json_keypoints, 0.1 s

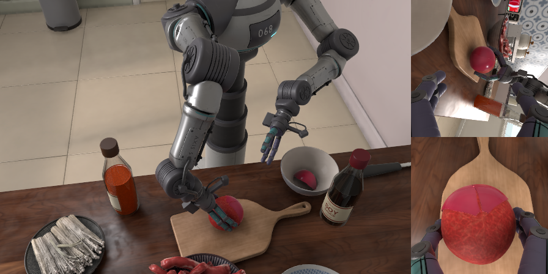R 334 -344 54, 35 46 -81, 91 -39 17, 70, tips 0 -42 97, 8 39 98, -8 40 98. L 309 -189 106, 29 -87 -41, 11 -40 91, 70, tips 0 41 96, 8 -41 97, -8 -40 97. Camera 637 -669 783, -50 45 -74, 67 74 -1
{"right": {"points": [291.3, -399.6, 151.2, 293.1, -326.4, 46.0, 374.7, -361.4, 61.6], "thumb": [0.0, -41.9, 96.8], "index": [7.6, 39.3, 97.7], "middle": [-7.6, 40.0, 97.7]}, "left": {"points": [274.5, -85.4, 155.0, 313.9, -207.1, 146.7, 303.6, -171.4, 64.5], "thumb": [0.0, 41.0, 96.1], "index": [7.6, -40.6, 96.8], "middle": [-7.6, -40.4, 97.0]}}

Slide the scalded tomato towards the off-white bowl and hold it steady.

{"right": {"points": [291.7, -375.3, 151.8, 298.5, -304.8, 47.9, 367.1, -332.2, 60.9], "thumb": [0.0, -35.4, 97.8], "index": [7.6, 33.6, 98.5], "middle": [-7.6, 34.9, 98.5]}, "left": {"points": [275.1, -93.6, 145.7, 315.5, -214.9, 137.3, 304.8, -179.3, 55.1], "thumb": [0.0, 41.2, 96.0], "index": [7.6, -40.3, 96.9], "middle": [-7.6, -40.3, 96.8]}}
